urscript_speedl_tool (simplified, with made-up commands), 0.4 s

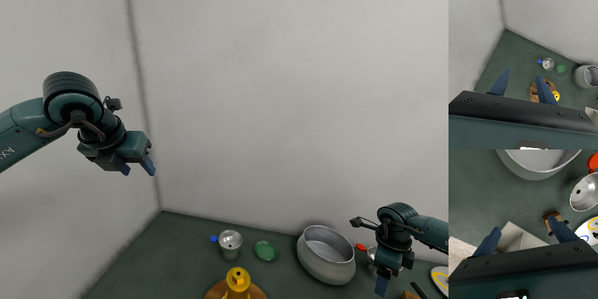R 462 511 347, 10 99 -3, 74 -5 67, 98. L -208 183 374, 2 81 59, 100 0 -4, 53. Base. Camera 677, 0 33 94, 100 0 0

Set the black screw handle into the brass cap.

right: speedl(in_tool([-0.137, 0.161, 0.086, -0.03, -0.05, -1.01]), a=5)
right: rq_move(27)
left: speedl(in_tool([0.000, 0.000, 0.000, 0.00, 0.00, 0.00]), a=5)
left: rq_move(132)
set_base([0.000, 0.000, 0.000])
